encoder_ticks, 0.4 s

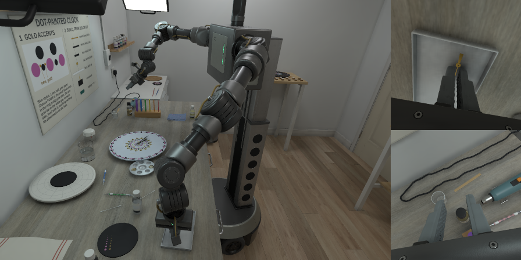R joints 96 47 -125 108 -58 -50 -2, 591 -427 962, 61 -35 -71, -50 -87 0, 30. L joints 64 51 -111 36 -55 32 -25, 445 618 768, -7 -20 -98, 95 -32 0, 6. Torso joints 812. Base. Camera 534 1137 1436, -23 -86 -46, -97 23 5
3138,2581,627,3279,1388,1476,2024,30,2774,2632,782,2462,1423,2412,1762,6,812,0,0,2048

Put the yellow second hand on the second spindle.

3138,2579,628,3278,1386,1477,2025,30,2771,2628,779,2455,1426,2416,1762,0,811,0,0,2048
